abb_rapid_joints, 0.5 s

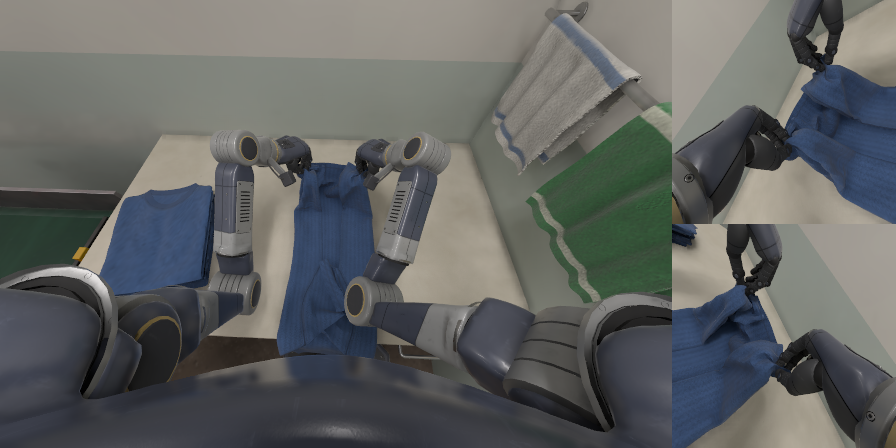R joints -48 39 52 99 -1 -85 -50, 549 -59 963, 22 3 -98, 75 63 18, 0, tips 16 43 122, 22 58 126, 4 58 125, -13 52 122, -28 54 109. L joints 7 28 -8 101 25 -84 -31, 549 124 964, 21 -2 -98, -76 62 -18, 0, tips 16 -45 122, 21 -59 126, 4 -55 125, -13 -51 122, -28 -53 109. Torso joints 603. Base. Head 3 60. Camera 100 4 1447, 50 2 -87, 5 -100 0
T_ROB_R: MoveAbsJ [-48.1,38.9,52.2,99.0,-0.8,-84.9,-49.9], vmax, fine, tool0;
T_ROB_R: g_MoveTo 0.0;
T_ROB_R: Set_thumb [16.5,43.3,122.3];
T_ROB_R: Set_index [21.7,58.1,125.6];
T_ROB_R: Set_middle [3.8,57.7,124.9];
T_ROB_R: Set_ring [-12.8,52.3,121.9];
T_ROB_R: Set_little [-27.9,54.2,108.9];
T_ROB_L: MoveAbsJ [6.7,27.7,-8.4,100.7,25.4,-84.0,-31.0], vmax, fine, tool0;
T_ROB_L: g_MoveTo 0.0;
T_ROB_L: Set_thumb [15.8,-45.1,122.0];
T_ROB_L: Set_index [20.6,-59.0,126.1];
T_ROB_L: Set_middle [3.6,-55.3,125.0];
T_ROB_L: Set_ring [-12.7,-50.9,122.0];
T_ROB_L: Set_little [-27.6,-52.7,109.3];
Set_torso [603.2];
Set_base [0.0,0.0,0.0];
Set_head [2.8,60.1];

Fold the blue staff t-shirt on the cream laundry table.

T_ROB_R: MoveAbsJ [-52.8,37.4,52.4,110.4,-1.9,-90.4,-47.6], vmax, fine, tool0;
T_ROB_R: Set_thumb [18.2,65.3,111.2];
T_ROB_R: Set_index [20.1,41.9,119.1];
T_ROB_R: Set_middle [4.3,49.6,121.3];
T_ROB_R: Set_ring [-12.6,51.6,121.6];
T_ROB_L: MoveAbsJ [6.8,25.5,-8.6,112.2,24.4,-89.7,-27.9], vmax, fine, tool0;
T_ROB_L: Set_thumb [18.5,-66.6,110.8];
T_ROB_L: Set_index [19.8,-40.5,118.9];
T_ROB_L: Set_middle [4.1,-47.9,121.0];
T_ROB_L: Set_ring [-12.6,-50.1,122.0];
Set_base [0.1,-0.1,0.0];
